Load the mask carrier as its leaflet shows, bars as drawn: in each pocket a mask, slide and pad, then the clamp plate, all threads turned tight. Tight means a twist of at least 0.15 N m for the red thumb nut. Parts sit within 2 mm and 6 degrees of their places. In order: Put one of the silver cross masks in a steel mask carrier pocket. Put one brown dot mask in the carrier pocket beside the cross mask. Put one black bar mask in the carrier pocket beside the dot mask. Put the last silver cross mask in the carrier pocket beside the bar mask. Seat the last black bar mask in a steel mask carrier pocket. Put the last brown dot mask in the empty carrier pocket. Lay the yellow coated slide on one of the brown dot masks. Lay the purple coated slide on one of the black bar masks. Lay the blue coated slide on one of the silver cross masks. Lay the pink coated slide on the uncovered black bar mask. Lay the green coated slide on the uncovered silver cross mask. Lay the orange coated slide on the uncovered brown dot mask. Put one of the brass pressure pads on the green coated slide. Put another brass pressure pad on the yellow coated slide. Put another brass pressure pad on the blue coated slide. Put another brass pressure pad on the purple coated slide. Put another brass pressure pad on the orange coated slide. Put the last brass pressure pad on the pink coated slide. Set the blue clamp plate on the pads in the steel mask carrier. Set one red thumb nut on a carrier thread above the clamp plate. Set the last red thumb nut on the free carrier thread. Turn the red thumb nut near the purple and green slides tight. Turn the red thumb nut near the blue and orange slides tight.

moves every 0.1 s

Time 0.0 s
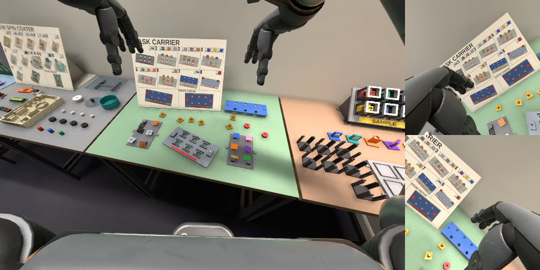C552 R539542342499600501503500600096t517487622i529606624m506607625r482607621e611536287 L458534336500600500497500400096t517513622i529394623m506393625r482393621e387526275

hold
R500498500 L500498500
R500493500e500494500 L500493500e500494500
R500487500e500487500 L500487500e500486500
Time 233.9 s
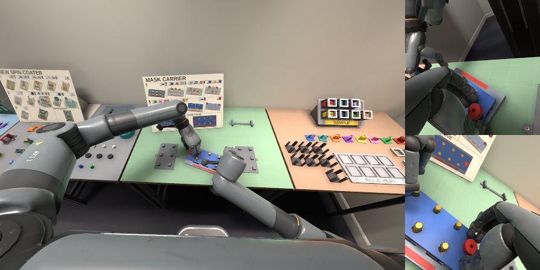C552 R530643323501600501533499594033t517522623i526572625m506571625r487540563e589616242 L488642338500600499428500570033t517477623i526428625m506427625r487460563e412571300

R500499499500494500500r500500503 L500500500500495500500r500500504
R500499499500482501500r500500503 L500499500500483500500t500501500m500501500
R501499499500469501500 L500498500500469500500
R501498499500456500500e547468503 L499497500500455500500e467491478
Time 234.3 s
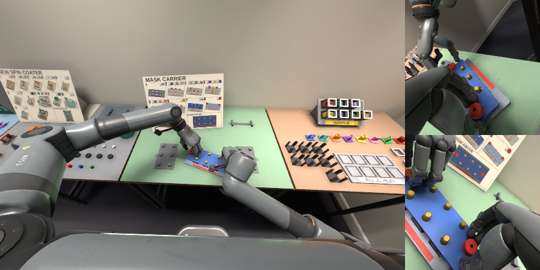C552 R530643322500600500499500600033t517522623i526572625m506572625r487540567e598612241 L488642339499600499409500541034t517478624i526428625m506428625r487460566e406571297

R501497499500450500500 L499498499500450500500
R501498499500452501500 L500499498501453499500
R501499500500456501500 L501500497501457499500e480509474
R501499501500457501500 L502500497500458499500
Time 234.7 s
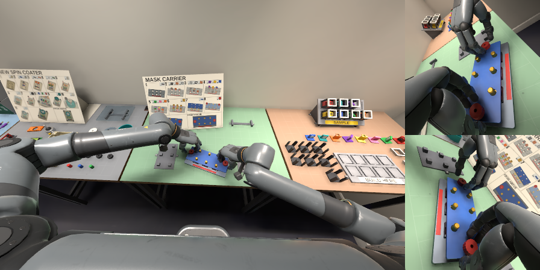C552 R530642322501600500433500575033t517522623i526572625m506572625r487540567e616594247 L488642338499600498404499473034t517479624i526428625m506428625r487460567e394569287

R501499501500457501500 L501500499500458499500
R502500501500457500500 L501499500501457500500e500536475
R502500502500455500500 L501500499501454501500
R502499503500452500500e493484536 L502500499501451500500
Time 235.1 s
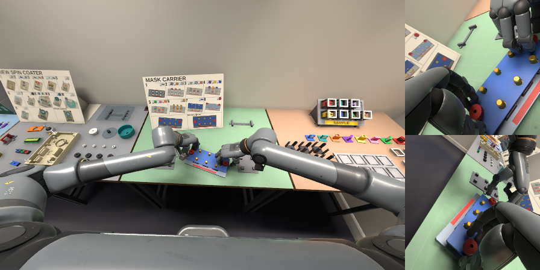C552 R531643323501600501403501526034t517522623i526572625m506572625r487540567e621577262 L489642338500600498435498424034t517479624i526428625m506428625r487460567e394584276

R501499502500453501500 L501501500501453500500
R499500501499456501500t500501500i500499500m500498500 L501502501501456501500t500499500i500501500m500502500
R499501500499464500500t500505500i500495500m500494500 L501502500500464501500t500495500i500505500m500506500e528526501
R499502500499475500500 L501502499500475501500
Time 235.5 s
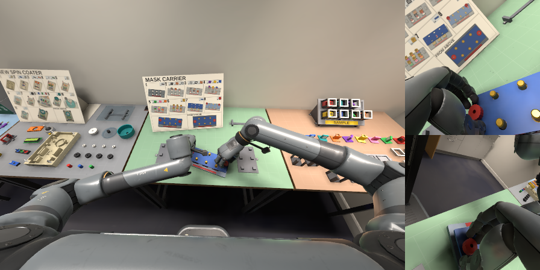C552 R531643323500600501409500459028t517524623i526569625m506568625r487540567e614577274 L489642338501600499498499400029t517476624i526430625m506432625r487460567e405599273

R499501500499491500500t500504500i500495500m500495500 L500502500500492501500t500495500i500505500m500505500
R500500499500508500500i500499500m500499500 L500501500500508501500t500498500i500502500m500501500
R501500499500522500500t500506498i500497499m500496498r500500499 L499500499500522501500t500493498i500504499m500505498r500500499
R500500499500531500500t501514496i499493498m500493497r500500497 L499500499501531500500t501485496i499508498m500509497r500500497
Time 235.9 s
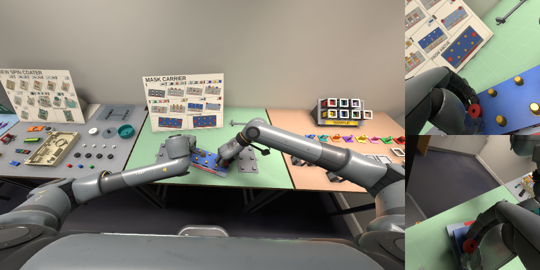C552 R531643323500600500405500469022t517528623i525567625m506566625r487540567e615578273 L489643338500600499486499401022t517472623i525434625m506435625r487460566e404598273

R500500499500537500500t502518494i499491497m500490496 L499499500500537499500t502481494i499510497m500510496
R500500499500540500500t502515496r500500497 L499499500500540499500t501487497i499508498m500507498r500500497e476464508
R500500499500541500500t502515496i499491498m500490497r500500497 L499499500500541499500t501489497r500500497
R499500499500541500500t501514496i499492498m500491497r500500497 L499499500500542499500t500490497i499506498m500506498r500500497
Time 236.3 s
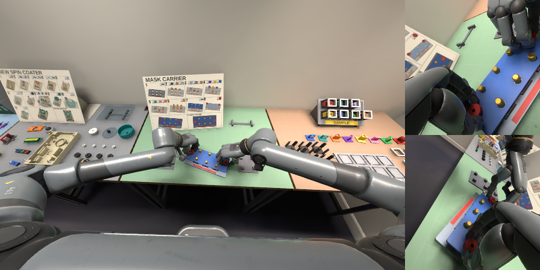C552 R531643323500600500406500535017t517531622i525565624m506565624r487540562e621577262 L489643338500600499428499430018t517469623i525434624m506436625r487460562e394584276

R499500498500541500500t501513496r500500497 L500499501500542499500t500492498i500505499m500505498r500500497
R499500498500541500500t501511497i500494498m500493497r500500497 L499499501500541500500t500494498m500504498r500500497
R499500499500541500500t501509498i500495499m500494498 L499499502500541500500t500495499i500504499e509472526
R499499499501542500500t502507498i500496499r500501498 L499500502500541500500r500499498
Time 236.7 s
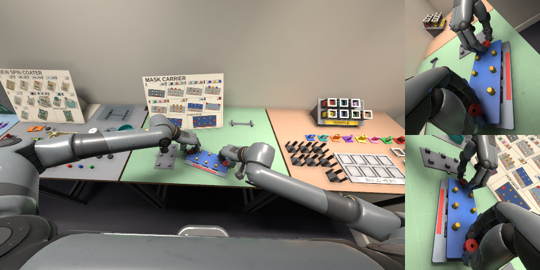C552 R530643323499600500444500583018t516531623i525565624m506565625r487540559e618591250 L488643338499600499401499486019t518470623i525434624m506437624r487460559e394569286

R499500499501542499500m500494498r500501498 L499499502500541500500m500503499
R499500500500542499500t501505499m500495498 L499499502499542500500r500499499
R499500500499540499500i500496499r500501499 L500499501499540500500m500504499r500499499
R500500500500536499500t500504499r500501499 L500499501499537500500m500504499r500499499
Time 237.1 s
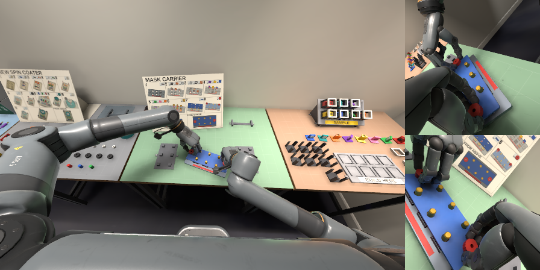C552 R530643323499600500502500600019t517530623i525565624m506565625r487541557e603608243 L489643338500600499410500544019t518470623i525434624m506436625r487459557e403569295

R500500499500530499500t500502499i500499499m500498499 L500499501500531500500t500498499i500502499m500502499
R500499499500525499500t500501500i500501500m500501500r500499501 L500499501500525500500t500501500i500499500m500500499r500501501
R500499499500515499500t500499500i500501500m500502500r500499501 L500499500500516500500i500499500m500499500r500501501
R500500499500506500500t500499500i500502500m500502500 Lt500502500i500498500m500498500
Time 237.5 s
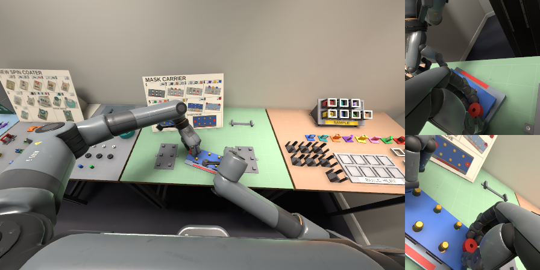C552 R530643322500600501532499595022t517529623i525567624m506567625r487541558e591615243 L489643338501600499428501570021t518471623i525432625m506434625r487459558e412571300

Rt500498500i500502500m500502500 Lt500503500i500498500m500498500
Rt500496500i500504500m500504500 Lt500504500i500496500m500496500
Rt500495500i500505500m500505500r500499504 L500500500t500505500m500494500r500501504
Rt500495500r500499506 Lt499505501i500498500r500501506
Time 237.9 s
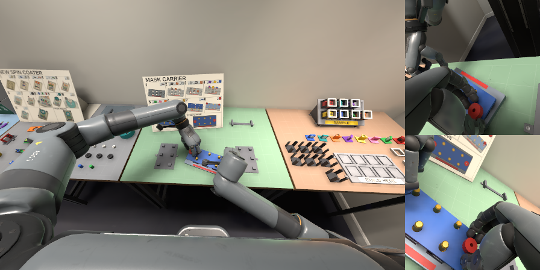C552 R530643322500600501533500595030t517525623i526571624m506571625r487540560e591616243 L489643339500600499428501570030t518475623i526428625m506429625r487460560e412571301

R500499501500496500500i500502500 L500500500500497500500m500497500
R500498501500485499500t500498501r500500505 L500499499500485500500r500500505
R500498500499471499500e531481503 L499499499500471500500
R500498499499458500500 L499498499500458500500e469491480
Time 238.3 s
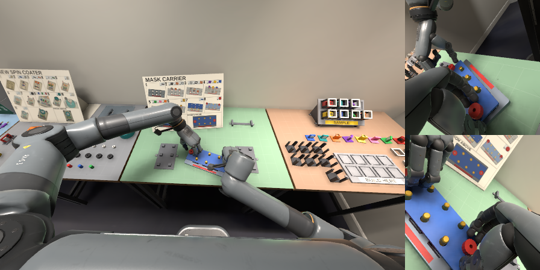C552 R530643323501600500510500600034t517522624i526573624m506572625r487540565e598612243 L488642338500600499414500552034t517478624i526428625m506428625r487460565e407571297

R500498499500451500500r500500501 L499498499500451500500
R501498500501452501500 L500498499500453500500
R501499500500456501500 L501499498500457500500r500500501e480505476
R501499500500458501500 L501500498500459499500e485519474
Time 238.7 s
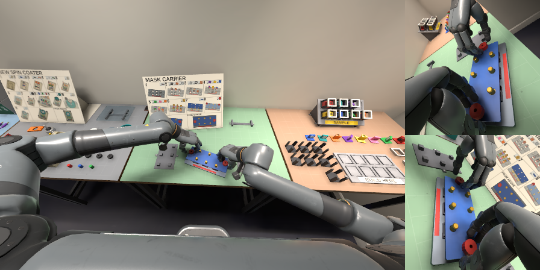C552 R530642323501600500443501582034t517522624i526573624m506572625r487540566e615594248 L488642338499600498401498484034t517478624i526428625m506428625r487460566e395569288

R501499500499459501500 L501500498501459499500
R501500501499458501500 L501500498501458500500
R501500502499455500500 L502500499501455500500
R502500503500453500500 L502500500501452500500
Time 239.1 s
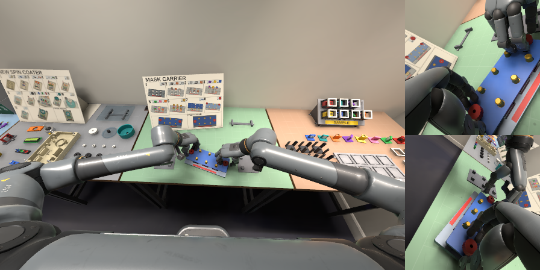C552 R531642323502600501402502522034t517522624i526573624m506572625r487540566e621577262 L489642338500600498438499422034t517478624i526428625m506428625r487460567e393582277

R501499502499453501500e487492534 L501500500501452501500
R500499501499455501500 L501501500500455501500
R499500500499461501500t500506500i500496500m500495500 L501503500500462501500t500494500i500505500m500505500
R499502500499471500500 L500503500501471501500
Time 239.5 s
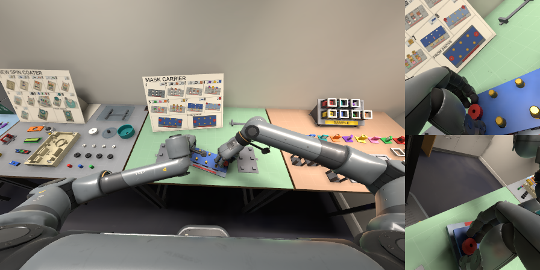C552 R531643323500600501408501461030t517524624i526571624m506570625r487540566e615576275 L489642338501600499495499400030t517476624i526430625m506430625r487460567e404598274

R499502500499486500500t500506500i500496500m500495500 L500502500501485501500t500494500i500505500m500505500
R500501500499503500500i500496501m500496500 L500501499500503501500t500498500i500501500m500501500
R500500499500518500500i500496500m500497500 L499500499500518501500t501490497i500505499m500505498r500500498e484485502
R500500499500529500500t500502500i500500499m500499500 L499500500500529500500t500498500i500501500m500501500r500499500
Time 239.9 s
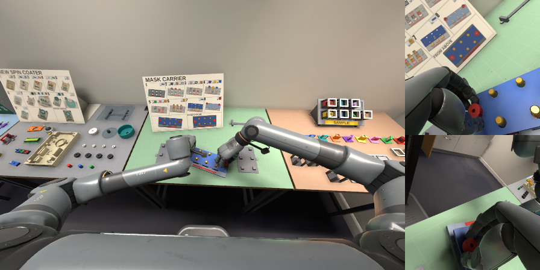C552 R531643323501600500404500472021t517528624i525567625m506566625r487540566e615577275 L489643338500600499485499401020t517470623i525433625m506434624r487460566e404598274

R500500499500536500500t500501500i500497500m500498500 L499500500500536500500t500492498i500504499m500504499r500500498
R500500499500539499500 L499500500500540500500t500488496i499507498m500505498r500500497
R500500499501540500500i500496500 L499500500500541499500t501488496
R499500499501541500500t500500499m500498499 L499499501500541499500t501490497r500500497
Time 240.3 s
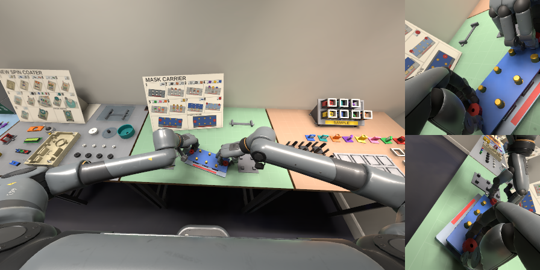C552 R531643323501600500405501530021t517529624i525566625m506566625r487540566e621576264 L489643337500600499432499427018t517469623i525434624m506435624r487460563e395585276

R499500498500541500500i500497499m500498499 L499499501500542499500t501491498m500505499r500500497
R500500499501541500500i500497499e493535468 L500499502500542499500
R500500500501541500500m500497499 L499499502500541500500r500500497
R500500500501542500500t501501500 L499500502500541500500
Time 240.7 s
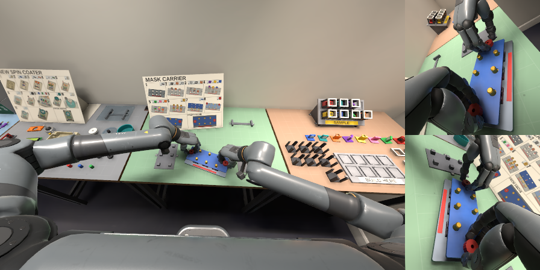C552 R530643323500600499434501575021t516528623i525565625m506566625r487540566e619589251 L489643338500600499404500473018t517469623i525434624m506435624r487460560e394569286

R500500500501542499500t501500500 L499500502499541500500t500492498i500505499m500503499r500499497
R500500500500542499500t501504499 L500499502499542500500t499493498
R500500501500540499500t501508498i500496499m500495498r500500497 L500500502500541500500t499494498i500504499m500502499
R500500500500537499500 L500500501500538500500t499495499r500499499
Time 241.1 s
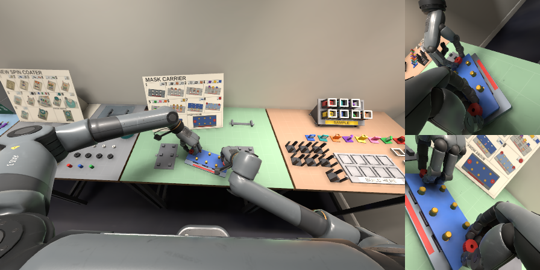C552 R530643323500600500497500600019t517529623i525565624m506565625r487540565e605606244 L488643338500600500409500541018t517469623i525433624m506435624r487459558e403568295

R500500500500533499500t500504499i500498499m500497499r500500499e467523502 L501499501499533500500t500497499i500503499m500502499
R500500500500527499500t500499500i500501500m500501500r500500502 L501499501499527500500t501500500i500501500m500501500r500500501
R500499500500518499500t500498500 L501500500500519500500t501501500i500499500m500499500r500501501
R501499499500508499500t500498500i500502500m500502500 L500500500500509500500t500502500i500499500
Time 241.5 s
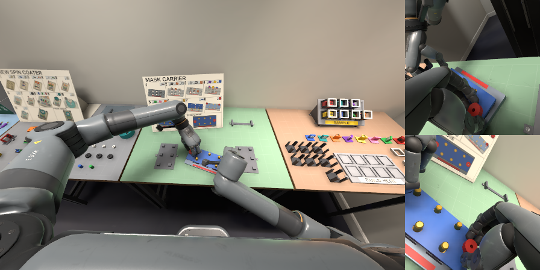C552 R530643323500600500532500595022t517528623i525566625m506567625r487540566e593615245 L489643338500600499428501570021t518470623i525432625m506434624r487459558e411570301

R500500499t500497500i500502500m500503500 Lt499502500i500498500m500498500
Rt500497500i500503500m500504500 Lt499503500i500497500m500497500
Rt500496500i501506500m500505500 Lt499506500i500495500m500494500r500500503
R500500500t500496500i500504500 Lt500506500i500497500m500496500r500501505
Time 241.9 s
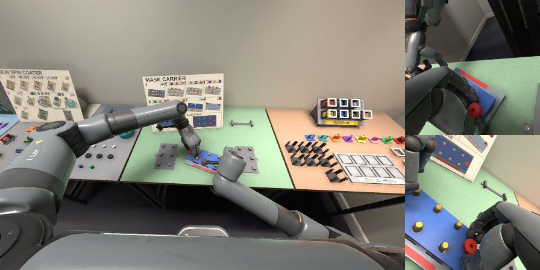C552 R530643323501600500532500595030t517524623i526571625m506571625r487540566e592615245 L488643338500600499429501570029t517475623i526428625m506429624r487459560e412570301

Rr500500501 Lt500505500i500499500r500501506
R500500500500496500500 L501499499500496500500r500500505
R500499499500485501500 L501499499500485500500
R500498499500472501500 L500499499500472500500r500500502
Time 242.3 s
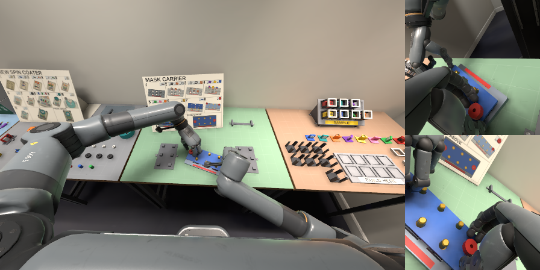C552 R530643322500600500517500599034t517522623i526572625m506572625r487540567e595613244 L489643338500600499418501558033t517478623i526428625m506428624r487460565e410570299

R501498499501458500500e545467500 L499499498500458500500
R501497499501450501500 L499498499500450500500r500500501
R501498499500453501500 L500498499500453500500
R501499500500457501500 L501499498500457500500e479502477
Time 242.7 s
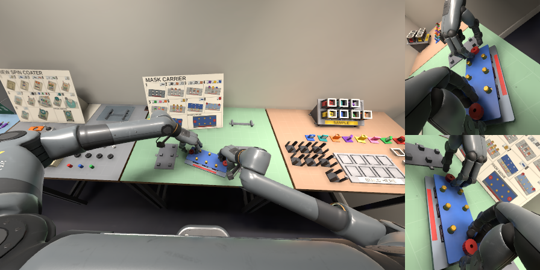C552 R530643322501600500450500587034t517522623i526572625m506572625r487540567e613597247 L488642338499600498400499492034t517478623i526428625m506428624r487460566e397567290

R501500501500459501500 L501500498500459499500e484516475
R501499501500459500500 L501500498501460499500
R501499501500459500500 L501499498501459500500
R502500502499457500500 L502500499500457500500
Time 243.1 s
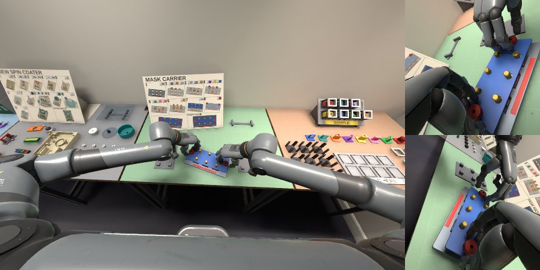C552 R531642323501600501412500548034t517522623i526572625m506572625r487540567e622579258 L489642337500600498419499442034t517478623i526428625m506428624r487460567e392577280

R502500502499455500500 L501501500500454500500
R501499502500454501500 L501501500501453501500
R500499501499455501500 L501501500501455501500
R499500501499460501500t500503500i500497500m500495499 L501501500500460501500t500497500i500504500m500503500
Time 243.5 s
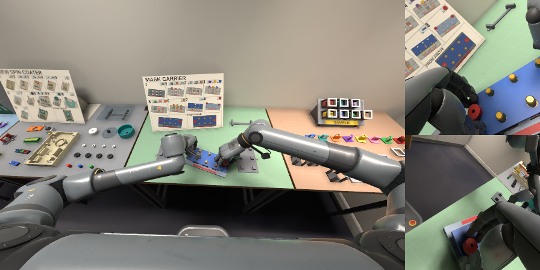C552 R531643323500600501403501475034t517522623i526572625m506572625r487540567e618572272 L489642337501600498481499402033t517478623i526428625m506428624r487460567e400594274

R499501501499470500500t500504500i500495500m500494499 L500502500500470501500t500496500i500505500m500504500
R499501500500482500500 L500502500500482501500m500504500e515511502
R499501500500499500500t500503500i500495500m500496500 L500502500500499501500t499497500i500505500m500504500
R500500499499515500500t500503500 L499501500501515501500t499497500m500504500
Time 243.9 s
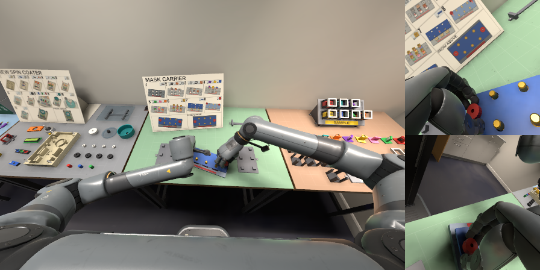C552 R531643323500600500408500460024t517526623i525567625m506566624r487540567e614574278 L489643337501600499497499400024t517474623i525434625m506433624r487460567e407600274

R501500499500528500500i500501500 L499500499501528500500t500497500
R500500499500535499500t500499500i500499500m500499500 L500500499500535500500i500502499m500501499
R500500500500539500500t500504499i500496499m500497499r500500499 L500500499500539500500t501492498i500505498m500503498r500500497
R500500499500541500500t501512497i499492498m500493497r500500497 L499500499500541499500t501487496i499508497m500506497e479462510
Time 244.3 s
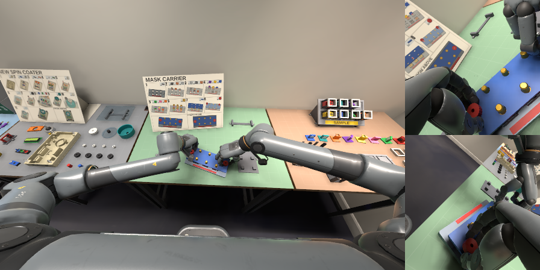C552 R531643323501600500401501513021t517528623i525566625m506565624r487540566e620573268 L489643337500600499447499416019t517470623i525434624m506435624r487460565e397590274

R500500498500541500500t501518495i499489497m500491496e509512470 L499499500500541499500t501489497i499507498m500505498r500500497
R499500498501541501500t501513496i499491497m500492497r500500497 L500499500500541499500t501488496i499508498m500506498r500500497
R499499499501541501500i499491498r500500497 L500499500500542499500r500500497
R499499499501541500500t502512497r500500497 L499499501500541500500t501487496i499510498m500507498r500500497e506466526
